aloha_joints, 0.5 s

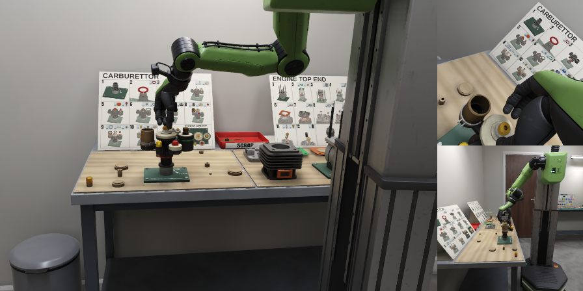R joints -19 38 120 -89 80, 346 -394 164, -1 1 -100, 46 -89 -1, 35, tips 15 22 124, 24 71 125, 7 73 127, -10 40 66. Torso joints 843. Base. Camera 221 719 414, -2 -96 -27, -100 2 4
[-0.338, 0.671, 2.094, -1.548, 1.393, 0.37, 0.015, 0.022, 0.124, 0.024, 0.071, 0.125, 0.007, 0.073, 0.127, -0.010, 0.040, 0.066, 0.843, 0.000, 0.000, 0.000]

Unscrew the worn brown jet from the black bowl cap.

[-0.340, 0.668, 2.090, -1.542, 1.392, 0.36, 0.015, 0.022, 0.125, 0.023, 0.072, 0.126, 0.006, 0.072, 0.126, -0.010, 0.040, 0.066, 0.858, 0.000, 0.000, 0.000]
